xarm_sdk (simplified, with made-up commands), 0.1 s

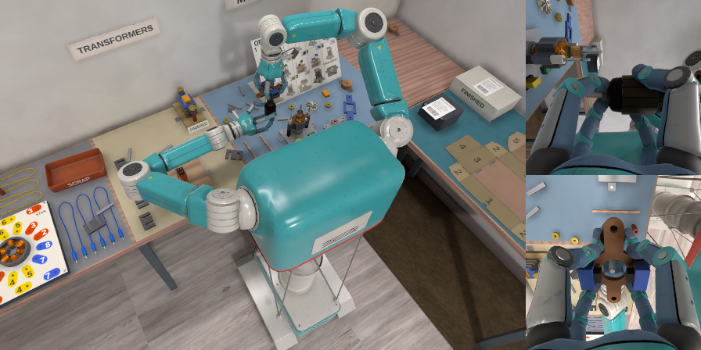R 377 -34 307, -1 1 -100, -76 65 1, 42, tips 0 -27 124, 27 0 124, 0 28 124, -28 0 124. L 376 -37 188, 7 -100 -1, 70 4 71, 36, tips 0 34 122, 14 0 122, 0 -14 122, -33 0 121. Base. Camera -368 390 1128, 47 -26 -84, -46 -89 1
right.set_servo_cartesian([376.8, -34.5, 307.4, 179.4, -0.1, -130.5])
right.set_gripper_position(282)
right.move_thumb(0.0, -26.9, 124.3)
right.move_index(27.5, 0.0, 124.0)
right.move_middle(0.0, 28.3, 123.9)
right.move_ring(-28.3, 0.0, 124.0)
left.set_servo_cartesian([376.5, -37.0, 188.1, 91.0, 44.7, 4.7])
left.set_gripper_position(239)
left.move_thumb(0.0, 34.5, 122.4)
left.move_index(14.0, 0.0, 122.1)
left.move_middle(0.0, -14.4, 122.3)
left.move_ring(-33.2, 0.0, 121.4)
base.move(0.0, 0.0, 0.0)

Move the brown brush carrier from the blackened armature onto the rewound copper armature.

right.set_servo_cartesian([377.6, -46.5, 334.0, 179.4, 0.0, -130.5])
right.set_gripper_position(182)
right.move_thumb(0.0, -22.4, 123.2)
right.move_index(20.2, 0.0, 122.2)
right.move_middle(0.0, 20.6, 122.0)
right.move_ring(-21.5, 0.0, 122.2)
left.set_servo_cartesian([376.1, -37.0, 188.8, 91.0, 44.7, 4.7])
left.set_gripper_position(136)
left.move_thumb(0.0, 19.4, 117.4)
left.move_index(-14.0, -8.0, 101.6)
left.move_middle(3.0, 5.6, 111.3)
left.move_ring(-8.3, -9.0, 111.4)
